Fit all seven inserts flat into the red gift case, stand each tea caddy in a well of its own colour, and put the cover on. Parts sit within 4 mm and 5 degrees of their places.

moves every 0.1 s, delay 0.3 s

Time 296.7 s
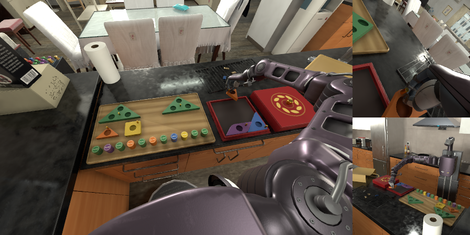C556 R578618375500600500435500576001t513532604i520546605m506546605r492535548l482535543e598553296 E481556

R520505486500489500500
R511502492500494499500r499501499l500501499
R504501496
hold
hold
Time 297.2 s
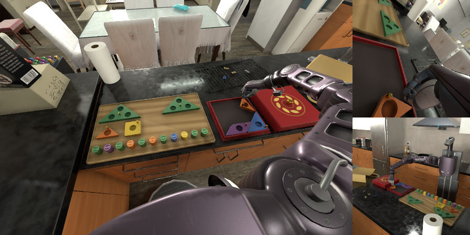C556 R593620367500600500418499557000t513537603i520544604m506543604r492536547l482535543e599555294 E481556

hold
R496499496500494500500t501506498i499497499m499497499
R492499494500488500500t500498500i500503500m500503500r501499502l501498502
R491500493500486500500t500487501i501511501m500512501r501498505l501498505
R493500494500489500500t500482502i501514501m500515501r500497506l501497505
R496500496500494500500t500484502i500513501m500514501r500499506l500499505
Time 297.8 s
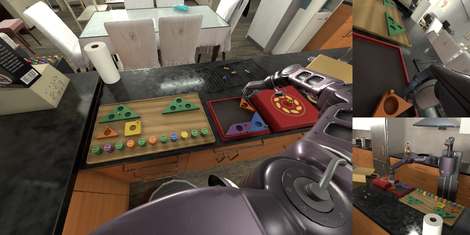C556 R592620365500600500414500551000t513537603i520545604m505544604r491536547l482535543e599556295 E481556

hold
Rr500500502l500500502
Rr500500501
hold
R499503499t500508500i500495500m500495500
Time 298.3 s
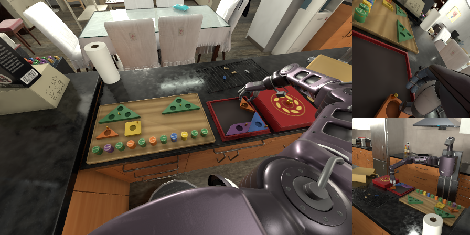C556 R591620364500600500409500542029t513518605i520560605m505561605r492533555l482532550e598556295 E481556

R499510499t500507500
R499516499t500507500i500494500m500495500
R499519499t500506500i500494500m500495500
R499517499t500506500i500494500m500495500
R499514499t500506500i500494500m500495500
R499508499t499506500i500494500m500494500
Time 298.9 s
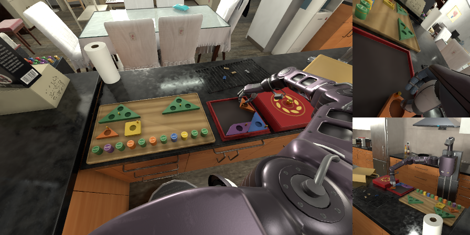C556 R591626364500600500409500543015t513526605i520554606m505555605r492534555l482532550e597558297 E481556

Rt499506500i500494500m500494500
Ri500495500m500494500
Rt500505498i499497499m500499499
Rt501510496i499496498m500497498
Rt502515494i498494497m499496497r500500498l501501498
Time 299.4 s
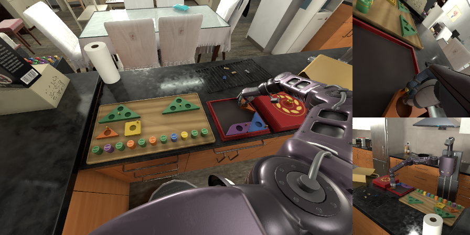C556 R591630364500600500409500542002t512532606i521547606m505547606r492534555l482532550e596560298 E481556

R499498499t502516494i498493497m499493497
R499494499r500500497
R499487499t502514495l500500498
R499479499r500500498l500500498
R501476501500503500500
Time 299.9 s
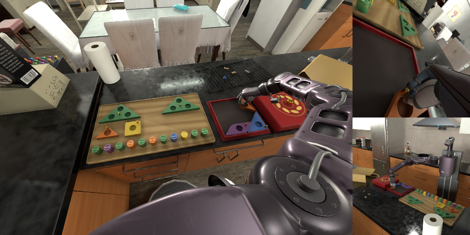C556 R591629364500600500409500542001t512534605i520546606m505548606r492534553l483533548e596559298 E481556

R503479504500509500500r500500498l500500498
R505486506499512500500
R505494505500512500500r500500498l500500498
R503499503500508500500
R501500501
